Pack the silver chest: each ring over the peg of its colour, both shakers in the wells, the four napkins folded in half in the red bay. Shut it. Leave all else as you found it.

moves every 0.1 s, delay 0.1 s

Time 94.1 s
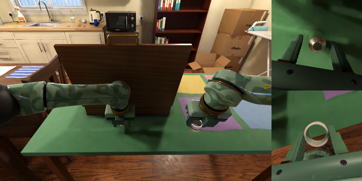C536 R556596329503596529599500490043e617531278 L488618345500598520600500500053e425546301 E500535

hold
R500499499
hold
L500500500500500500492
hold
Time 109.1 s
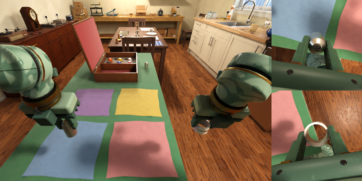C536 R553581316503596529600500490043e619524274 L451579313500598520600500500030e383523274 E500535

B501455501
B501460500
B501465500
B501471500
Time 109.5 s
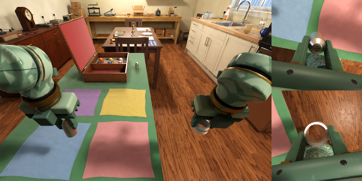C536 R553581316503596529600500490043e619524274 L451579313500598520600500500030e383523274 E500535

B501476501
B500482500
B500488500
B500494500
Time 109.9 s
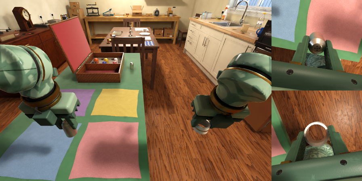C536 R553581316503596529600500490043e619524274 L451579313500598520600500500030e383523274 E500535

B500497502
B500496507
B500491515
B500485522
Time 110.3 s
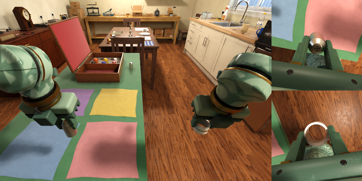C536 R553581316503596529600500490043e619524274 L452579313500598520600500500030e384523274 E500535

B501480528
B501476534
B501472541
B501467548
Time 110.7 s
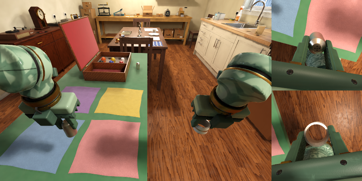C536 R553581316503596529600500490043e619524274 L451579313500598520600500500030e384523274 E500535

B502463553
B502460558
B502457563
B502454568
